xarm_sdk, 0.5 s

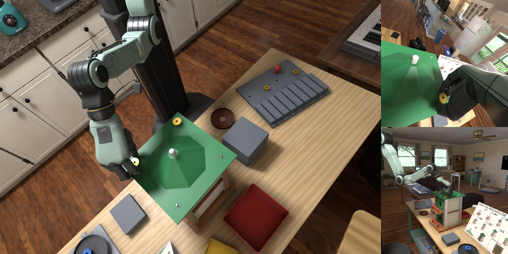R 405 -523 341, -1 0 -100, 68 -73 -1, 30, tips 19 31 149, 31 80 150, 9 81 150, -13 49 79. Base. Camera 770 -559 915, -43 31 -85, 78 60 -18
arm.set_servo_cartesian([405.5, -523.3, 340.9, -179.7, 0.2, 42.9])
arm.set_gripper_position(222)
arm.move_thumb(19.2, 31.3, 148.5)
arm.move_index(30.9, 80.4, 150.0)
arm.move_middle(8.5, 80.6, 149.5)
arm.move_ring(-13.3, 48.7, 79.2)
base.move(0.0, 0.0, 0.0)

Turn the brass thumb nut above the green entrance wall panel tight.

arm.set_servo_cartesian([405.6, -524.2, 340.3, -180.0, -0.4, 83.8])
arm.set_gripper_position(221)
arm.move_thumb(19.4, 31.0, 148.5)
arm.move_middle(8.6, 80.5, 149.6)
arm.move_ring(-13.2, 48.8, 78.8)
base.move(-0.1, 0.0, 0.0)
